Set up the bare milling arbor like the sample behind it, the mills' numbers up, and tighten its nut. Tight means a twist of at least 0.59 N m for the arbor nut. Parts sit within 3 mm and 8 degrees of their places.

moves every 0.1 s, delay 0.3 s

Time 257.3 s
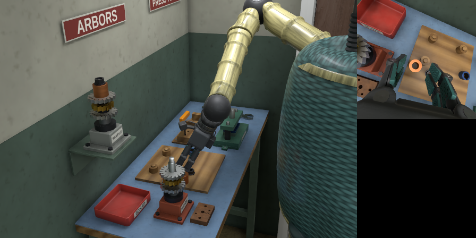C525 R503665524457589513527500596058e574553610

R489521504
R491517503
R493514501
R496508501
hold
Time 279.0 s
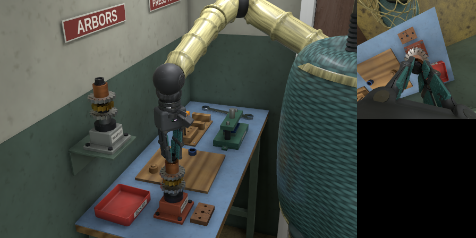C525 R492637490500600500408500460021e552541586

R501500500500554501500
R501500500500554500500
R501499500500554500500e505470477
R501499500500554500500
R501499500500554500500
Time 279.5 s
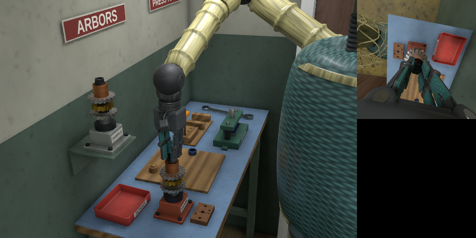C525 R492637490500600500423500564021e555526577

R501499500500554500500e507469471
R501499500500554500500
R501499500500554501500
R501499500500554501500e509470462
R501499500500554500500
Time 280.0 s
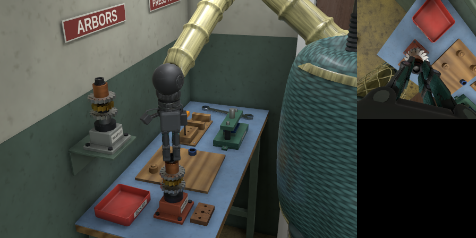C525 R492637490501600500502500600021e557513566

R501499500500554500500e508472456
R501498500500554500500
R501498500500540500500
R501498500500519501500
hold
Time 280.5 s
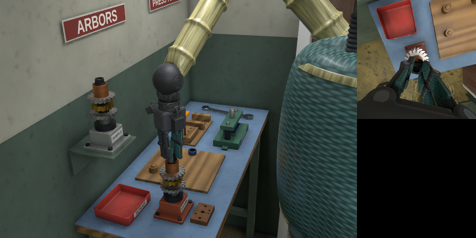C525 R492637490501600499586500552021e561499546

hold
R501498500501499500517
hold
hold
hold
